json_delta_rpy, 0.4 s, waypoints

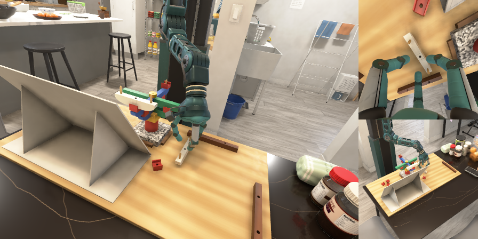R 335 170 79, 0 0 -100, -90 -44 0, 43, tips 0 -30 152, 26 15 153, -25 15 153. Base. Camera 789 234 444, -82 -19 -54, -30 95 12

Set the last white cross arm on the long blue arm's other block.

{"arm": {"position": {"x": 1.5, "y": -2.9, "z": -41.5}, "rotation": {"roll": 0.0, "pitch": 0.1, "yaw": 0.0}, "grip": 0.28, "thumb": {"thumb_x": 0.0, "thumb_y": 0.5, "thumb_z": 0.0}, "index": {"index_x": 0.0, "index_y": 0.3, "index_z": -0.1}, "middle": {"middle_x": -0.1, "middle_y": -0.1, "middle_z": 0.0}}, "base": {"forward": -0.1, "left": 0.0, "turn_left": 0.0}}
